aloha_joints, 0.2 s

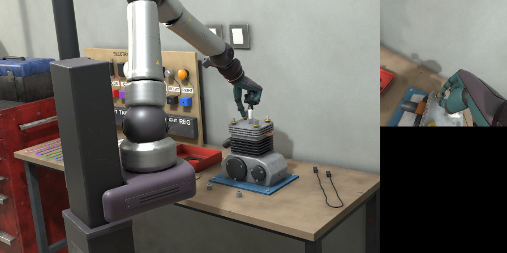R joints -52 23 -33 106 7 18 12, 533 204 1020, -1 0 -100, 99 13 -1, 3, tips 14 34 124, 16 60 124, 6 44 63, -10 42 57, -22 41 51. Torso joints 696. Base. Camera -523 -1169 1451, 50 82 -26, 84 -54 -7
[-0.907, 0.410, -0.569, 1.857, 0.128, 0.321, 0.204, 0.03, 0.014, 0.034, 0.124, 0.016, 0.060, 0.124, 0.006, 0.044, 0.063, -0.010, 0.042, 0.057, -0.022, 0.041, 0.051, 0.696, 0.000, 0.000, 0.000]

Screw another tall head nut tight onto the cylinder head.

[-1.287, 0.615, -0.976, 1.773, 0.057, 0.537, 0.820, 0.00, 0.018, 0.052, 0.117, 0.018, 0.045, 0.118, 0.006, 0.045, 0.063, -0.010, 0.042, 0.057, -0.022, 0.042, 0.050, 0.696, 0.000, 0.000, 0.000]
